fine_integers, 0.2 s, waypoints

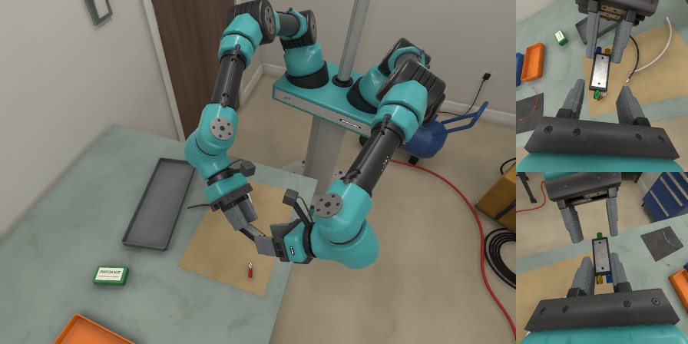R 837 104 147, 32 79 -52, 90 -9 42, 27. L 840 174 139, 18 -82 -55, -91 8 -42, 52. Camera 1128 330 773, -53 -34 -78, -55 83 0
83660,10436,14746,-16394,-18723,-13252,2688,84031,17384,13876,14607,-19930,12197,5244

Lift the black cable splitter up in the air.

83666,10439,14750,-16396,-18716,-13255,1,84076,17228,13919,14604,-19930,12195,5244
